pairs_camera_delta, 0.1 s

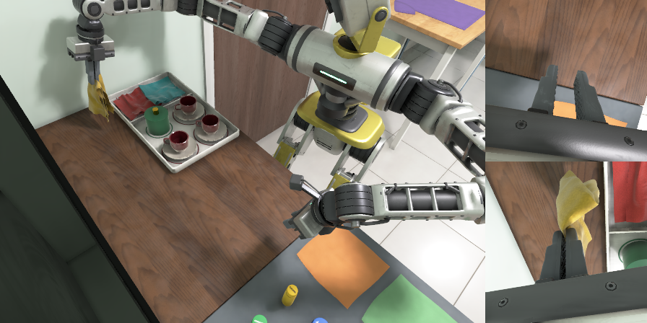R -440 -243 943, -23 75 62, 68 -33 66, 3. L 117 136 746, -38 31 88, 71 -51 48, 21. Base. Camera 750, 5 -65 -76

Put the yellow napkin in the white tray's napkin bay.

R: position x=-2 y=+4 z=+11 rotation rx=-0.5 ry=+0.7 rz=+1.3 grip=+2 | base forward=+0 left=+0 turn_left=+0.0
